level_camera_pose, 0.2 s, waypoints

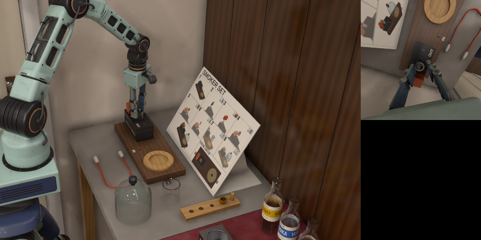R -121 1129 1720, 0 100 0, -51 0 -86, 36. Base. Camera 1261, 2 56 83, 100 -3 0
R470782680500600500449500414036 B500500500

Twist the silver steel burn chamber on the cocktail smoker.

R470782680500600499495499400035
